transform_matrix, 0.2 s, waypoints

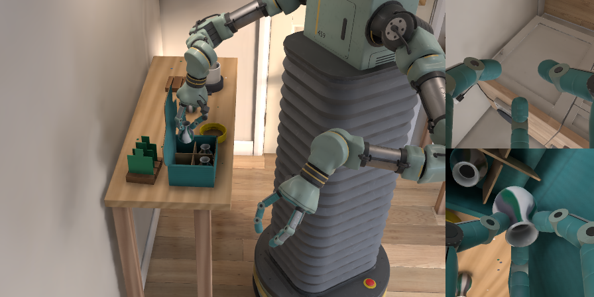R 499 -163 156, 18 -12 -98, 83 -51 22, 24, tips 0 -19 146, 19 11 146, -16 10 146. L 549 410 209, 68 9 -73, -73 -7 -69, 40, tips 0 28 146, 24 -14 146, -24 -14 146. Base. Camera 1021 1075 1042, -37 -71 -59, -89 46 0
right matrix: 0.522 0.833 0.182 0.499 0.853 -0.509 -0.118 -0.163 -0.006 0.217 -0.976 0.156; gripper: 0.024; thumb: 0.000 -0.019 0.146; index: 0.019 0.011 0.146; middle: -0.016 0.010 0.146
left matrix: 0.109 -0.725 0.680 0.549 -0.994 -0.065 0.090 0.410 -0.021 -0.685 -0.728 0.209; gripper: 0.040; thumb: 0.000 0.028 0.146; index: 0.024 -0.014 0.146; middle: -0.024 -0.014 0.146
base: 0.000 0.000 0.000

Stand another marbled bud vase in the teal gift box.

right matrix: 0.515 0.835 0.193 0.504 0.857 -0.502 -0.114 -0.159 0.001 0.224 -0.975 0.155; gripper: 0.009; thumb: 0.000 -0.012 0.143; index: 0.011 0.005 0.142; middle: -0.008 0.006 0.143
left matrix: 0.109 -0.725 0.680 0.549 -0.994 -0.064 0.091 0.410 -0.022 -0.686 -0.727 0.209; index: 0.025 -0.014 0.146; middle: -0.025 -0.014 0.146
